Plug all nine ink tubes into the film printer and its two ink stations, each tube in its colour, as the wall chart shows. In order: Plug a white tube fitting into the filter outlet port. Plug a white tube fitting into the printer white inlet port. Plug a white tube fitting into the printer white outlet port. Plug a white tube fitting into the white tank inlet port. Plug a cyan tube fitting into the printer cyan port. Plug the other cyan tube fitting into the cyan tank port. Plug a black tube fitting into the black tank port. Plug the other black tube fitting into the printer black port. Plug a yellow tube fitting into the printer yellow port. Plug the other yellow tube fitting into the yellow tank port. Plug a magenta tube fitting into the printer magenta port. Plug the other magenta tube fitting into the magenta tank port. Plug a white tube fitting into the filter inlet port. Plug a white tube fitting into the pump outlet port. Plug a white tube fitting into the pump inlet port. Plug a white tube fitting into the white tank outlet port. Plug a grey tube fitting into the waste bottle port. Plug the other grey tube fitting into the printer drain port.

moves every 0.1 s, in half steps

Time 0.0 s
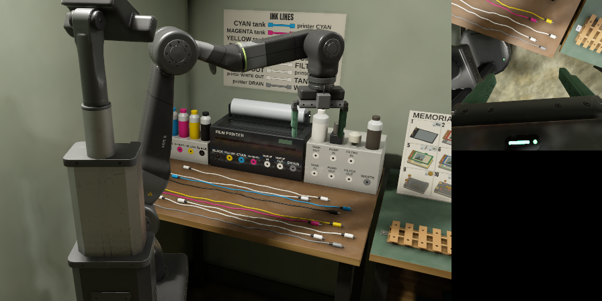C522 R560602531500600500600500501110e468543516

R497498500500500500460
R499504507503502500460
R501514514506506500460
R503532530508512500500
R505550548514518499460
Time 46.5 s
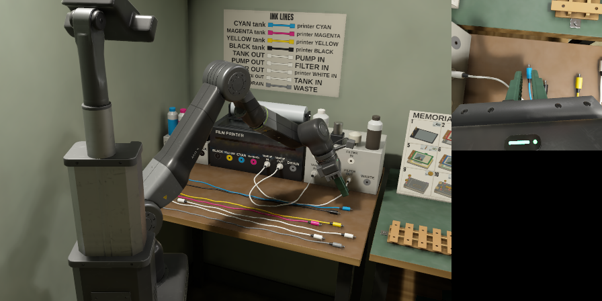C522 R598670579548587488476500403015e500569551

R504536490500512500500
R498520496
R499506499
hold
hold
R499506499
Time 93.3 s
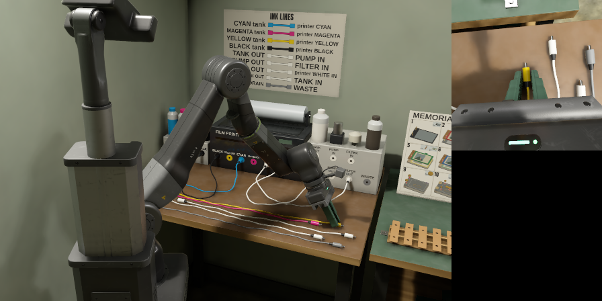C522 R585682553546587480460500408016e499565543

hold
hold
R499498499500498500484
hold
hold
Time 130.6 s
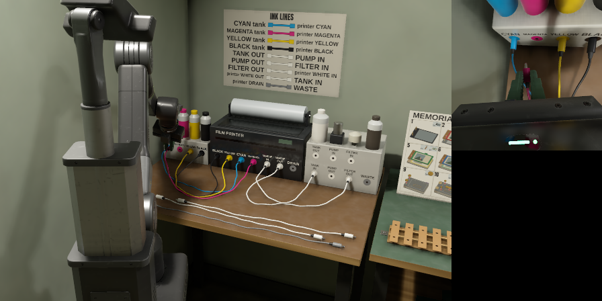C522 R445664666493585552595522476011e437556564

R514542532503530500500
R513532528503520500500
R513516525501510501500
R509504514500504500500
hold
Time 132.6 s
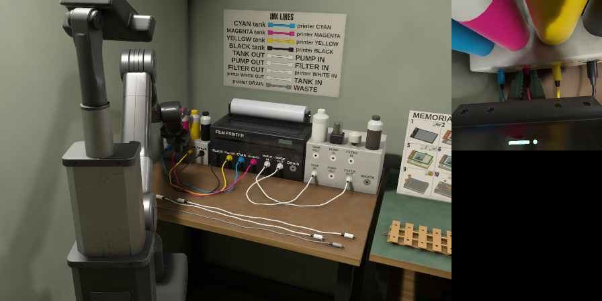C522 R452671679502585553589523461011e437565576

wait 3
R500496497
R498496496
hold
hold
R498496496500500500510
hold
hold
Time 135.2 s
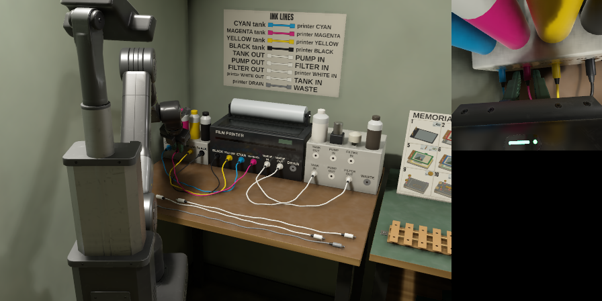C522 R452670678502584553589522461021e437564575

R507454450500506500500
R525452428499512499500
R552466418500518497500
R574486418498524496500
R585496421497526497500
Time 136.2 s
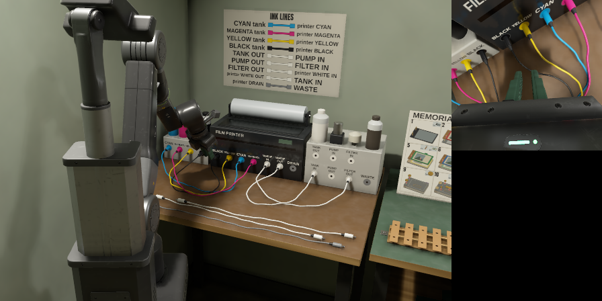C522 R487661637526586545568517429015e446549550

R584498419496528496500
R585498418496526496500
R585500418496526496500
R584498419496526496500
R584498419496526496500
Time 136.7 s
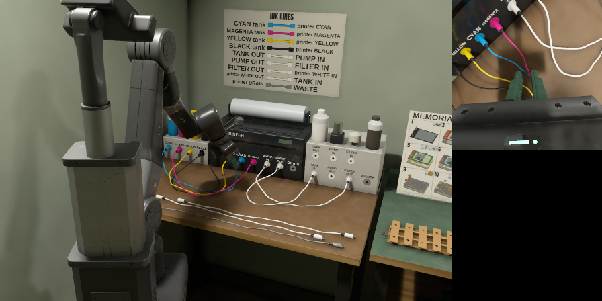C522 R510661616538586534549512414015e453546542

R585498418496526496500
R583498416496526496500
R582498418496526499500
R582498418496528499500
R584498419494528497500
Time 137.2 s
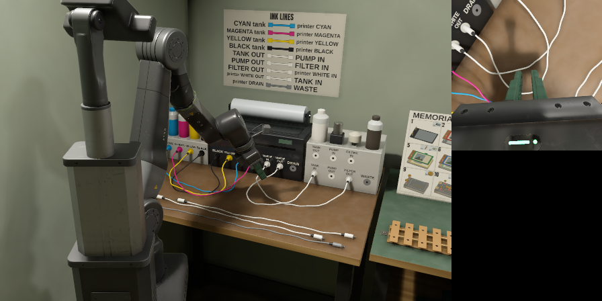C522 R533661594546587520527508404015e460545537

R582498418494526497500
R582498418494526497500
R582498418496526499500
R582498418496526499500
R581498419494526497500
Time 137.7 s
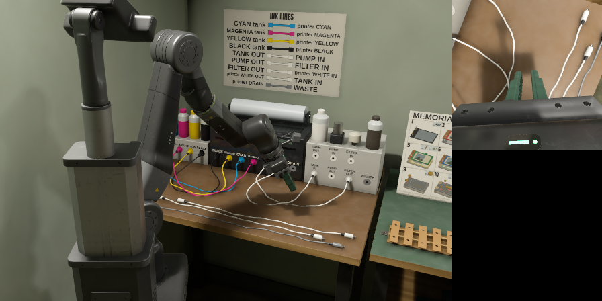C522 R553661574549587507506504400015e469547534

R581500419494528497500
R581504419496528499500
R581508419496528499500
R579518421496528499500
R580526424497530500500
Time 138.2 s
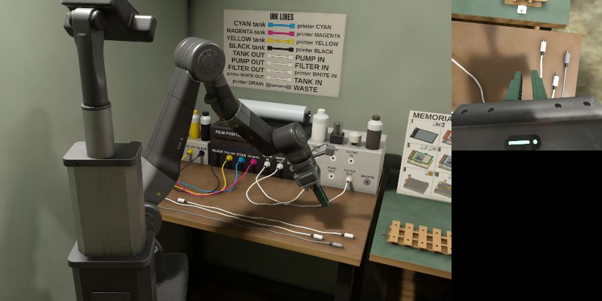C522 R575663552549587491480501402015e483552533

R576534428499530499500
R567538434499528499500
R544540457500518500500
R522534479500508500500
R507518495
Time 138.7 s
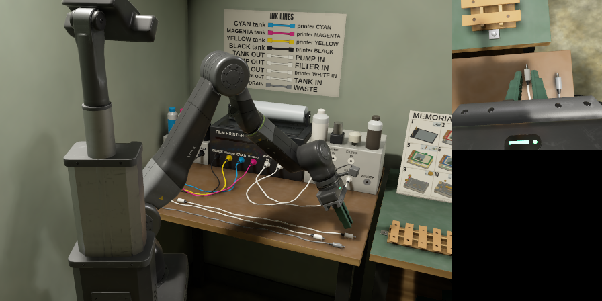C522 R590674538545587481461500408015e498560533

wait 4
R497500500
hold
hold
R497498500
hold
hold
R500508500
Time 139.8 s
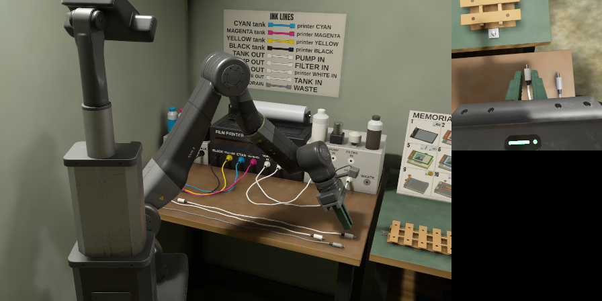C522 R590674538546587481461500408015e499561533

R500518500
R500524497
R499526499
R499524499
R497518500
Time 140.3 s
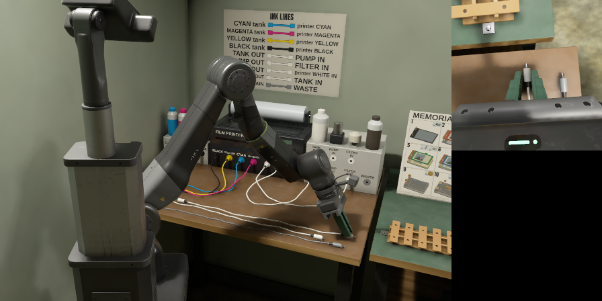C522 R590681538546587480461500408015e502564534

R499510499
hold
hold
R497498500501500499485
hold
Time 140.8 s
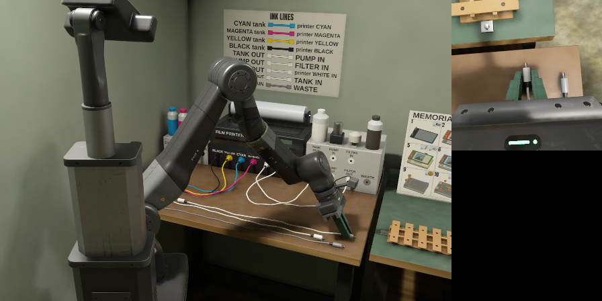C522 R590682538546587481461500408015e503564534

hold
hold
hold
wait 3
R499480499
R499458501
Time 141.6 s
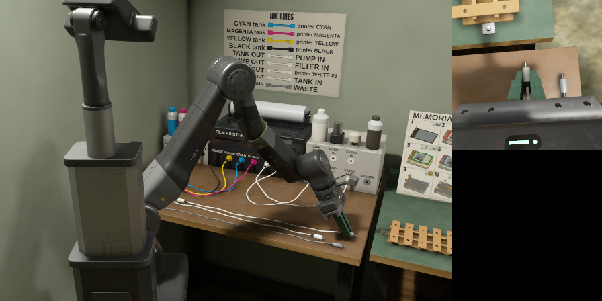C522 R590679538546587481461501408011e502563534

R501430511500490500500
R503408521499480501500
R504400531499470501500
R506408541500464500500
R507430549500462500500
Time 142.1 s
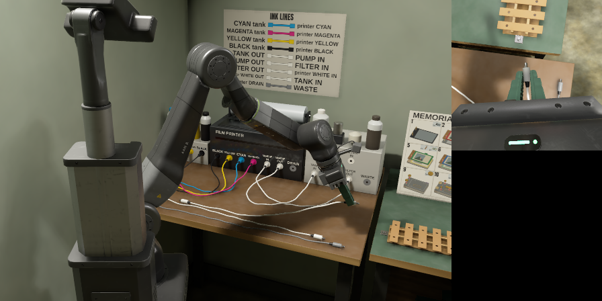C522 R592656546549587492485500401011e490555530

R510452555500462500500
R512474559500462500500
R512490562500460500500
R510498563500460500500
R510500563500460500500
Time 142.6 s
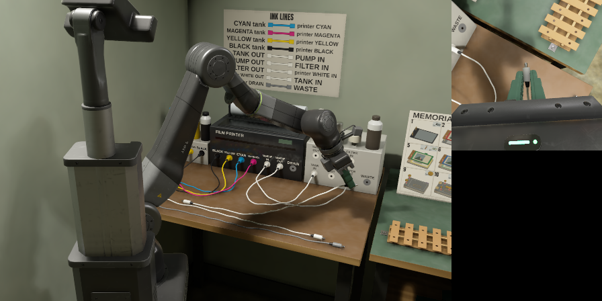C522 R595652562549587510521500402011e489555533

R510498563501460499500
R510498563501462499500
R510498563500462500500
R508498563500460500500
R508500563501460501500
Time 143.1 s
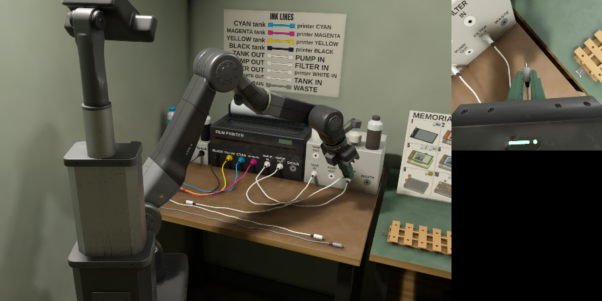C522 R598652580542587527555500416011e494559537

R509498562501460501500
R509498562500460500500
R507498561501462499500
R509500556501462499500
R510504552500462500500
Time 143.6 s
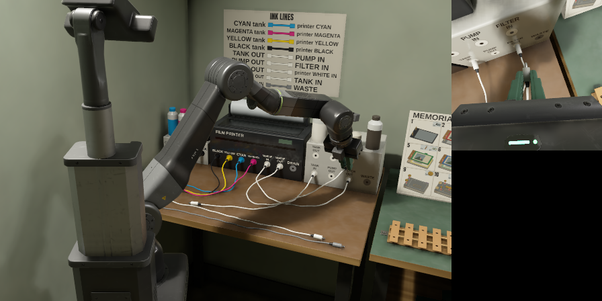C522 R601652596530587540581500441011e501566542

R512510546500462500500
R512512540501466501500
R513508533501478501500
R511504526501490499500
R505500515501496499500
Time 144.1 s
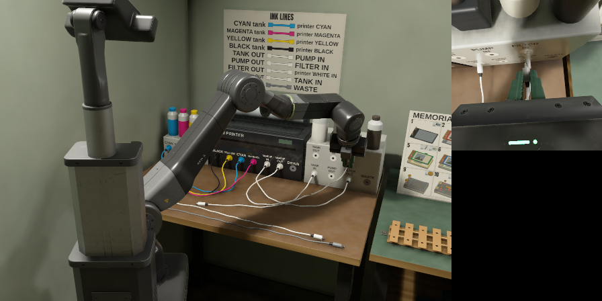C522 R604655606520587546592500460011e509575547

R500498506
hold
hold
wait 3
R497496497
hold
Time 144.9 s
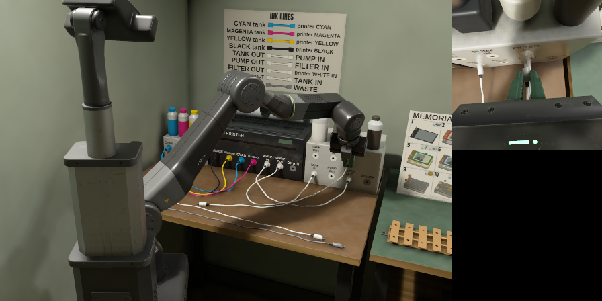C522 R604655606520586546592500460011e509575547

hold
hold
R506498505
R512500514
R512500519
R508498518499500499500
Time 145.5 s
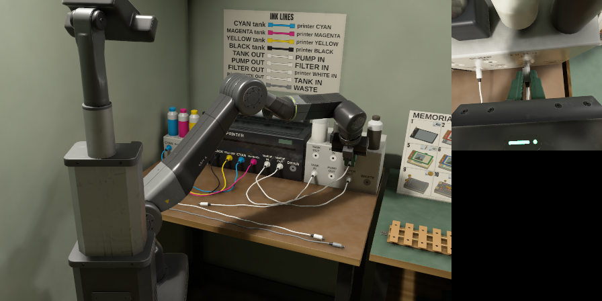C522 R607655609520587546592500460011e511578549

R505496515
R505496515
R508498518
R509498519
R508498518
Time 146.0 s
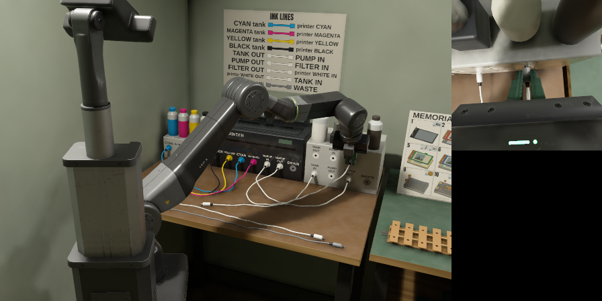C522 R608655611519588544592500461011e513581551

R505498510
R500498503
R500498497
R498498496
hold
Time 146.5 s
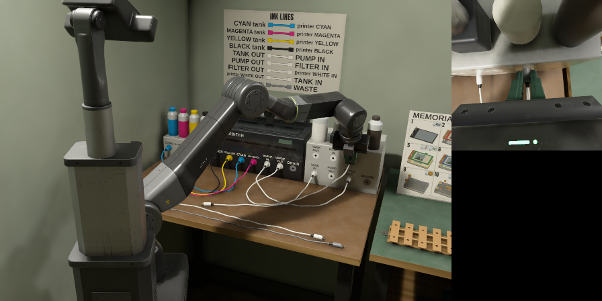C522 R608655612520587545592500460011e512580551

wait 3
R498498496
hold
hold
R500498494500500500510
hold
hold
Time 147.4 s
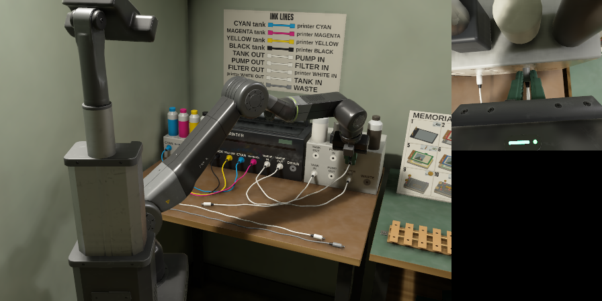C522 R608655612520587546592500461011e512580551

hold
hold
hold
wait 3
R497496500
R496496502
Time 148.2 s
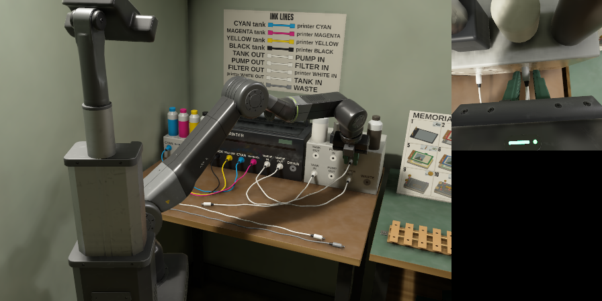C522 R608655611520587546592500460021e512580551

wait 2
R499498499
hold
R497496497
R495486490
R488472481500500500494
R467456468500494500500
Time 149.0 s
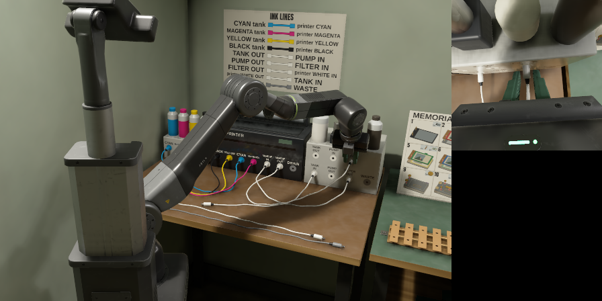C522 R607652610520587546592500460021e511578549

R443448459500484500500
R420460463500474500500
R404482472501468501500
R398496478501464501500
R398498481500462500500
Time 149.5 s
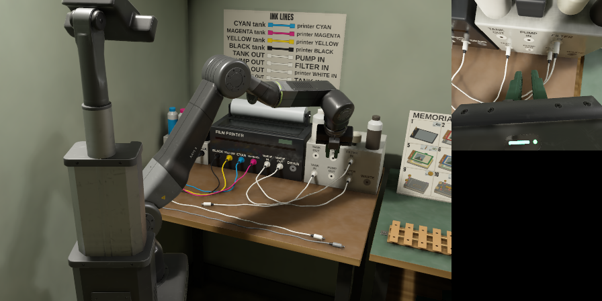C522 R589645602510586549598500479015e498563540

R399498484499462501500
R397498483499462501500
R398500481499462501500
R398500481500462500500
R398498481500462500500
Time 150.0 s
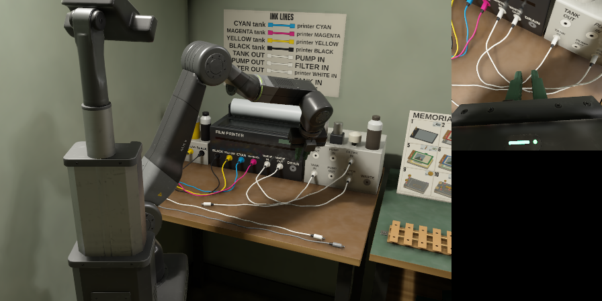C522 R559645597492586550598499518015e486554535

R398498481499462501500
R398498481499464501500
R400500480499464501500
R398498478499462501500
R400498480501462501500
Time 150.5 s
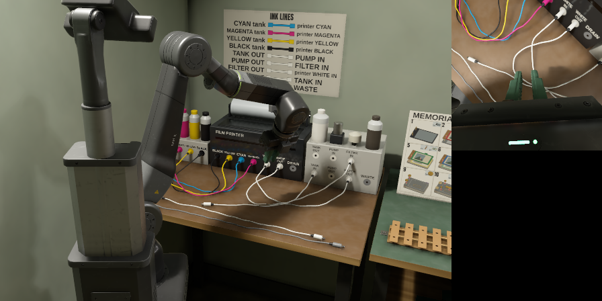C522 R532644591475587543587500550015e473547530

R400500480501462501500
R401502478499462501500
R403510480499464501500
R405522479500464500500
R410540481500464500500
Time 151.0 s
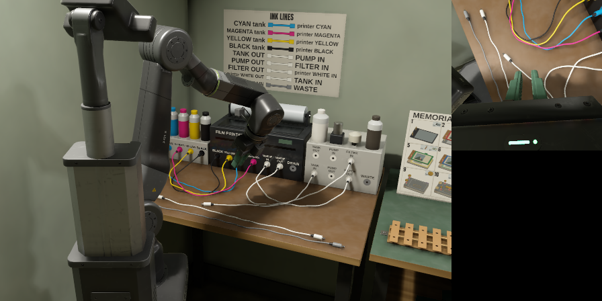C522 R506647586462587533565500576015e462543526

R416556483500464500500
R427570485499468501500
R441574487499472501500
R457558491500480500500
R473538494500488500500
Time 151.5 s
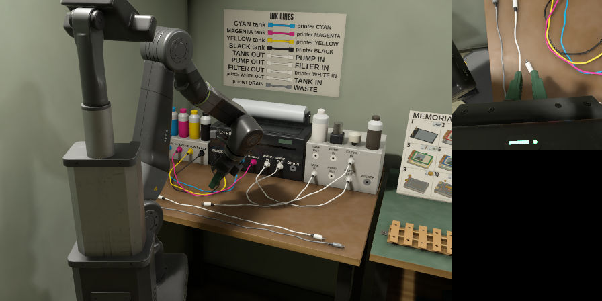C522 R489664582454586521542500591015e463545532

R487518496
hold
hold
hold
R499502501500494500500
R497506503500490500500
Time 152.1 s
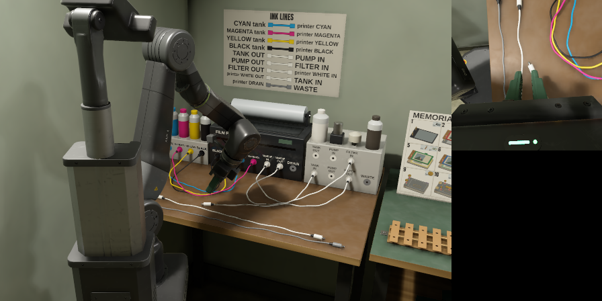C522 R487667582453586519538500592015e464546534

R495512506500484500500
R493514507501480499500
R492516509500478500500
R493516507500478500500
R495518509500478500500
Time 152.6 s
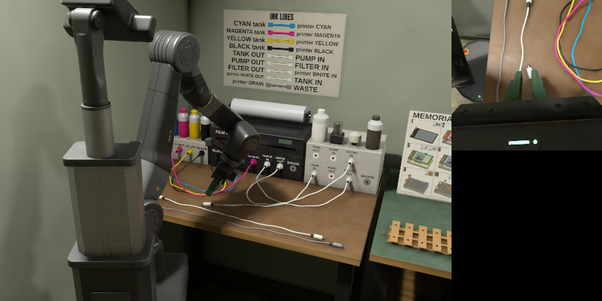C522 R486671584451586510521500598015e467548541

R495516509500480500500
R496518507500480500500
R496522504501482499500
R496526502
R497528500500496500500
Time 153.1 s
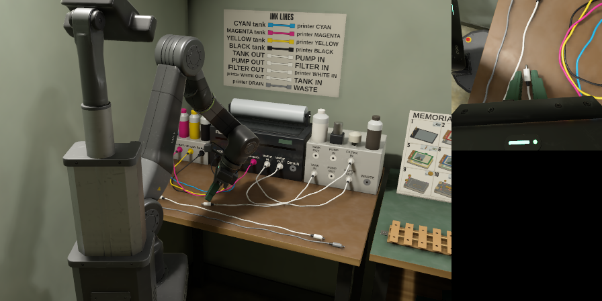C522 R485677586450587503505500600015e470552548

R497526500
R497522500
R499512499
R499504499
hold
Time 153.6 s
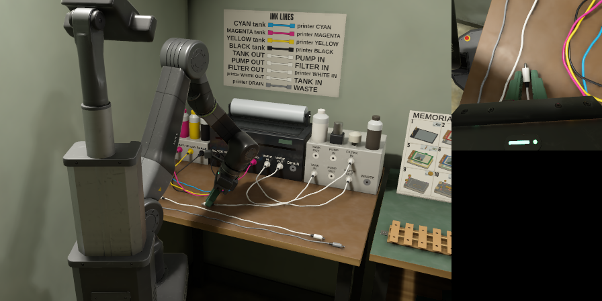C522 R485682586450586502504500600015e472554551

R499498499500500500485
hold
hold
hold
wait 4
R499484499
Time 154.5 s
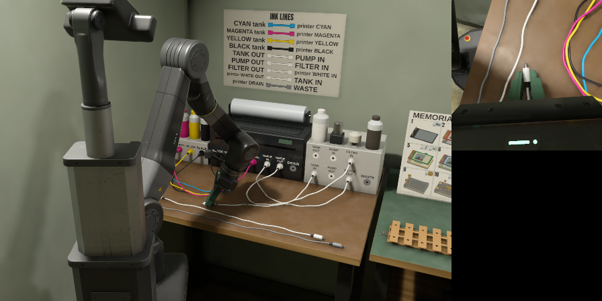C522 R485682586450586502504500600011e472554551

R501466499500504500500
R516446501501514499500
R531434504500524500500
R543436506500530500500
R551446509500534500500
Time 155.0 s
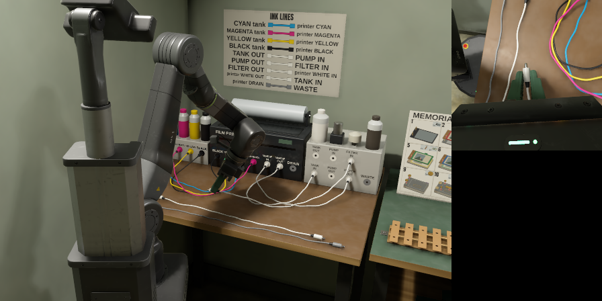C522 R491668587451587510520500598011e469549542

R560458511500538500500
R566470511500538500500
R570482512500538500500
R574490516500536500500
R579496517500536500500
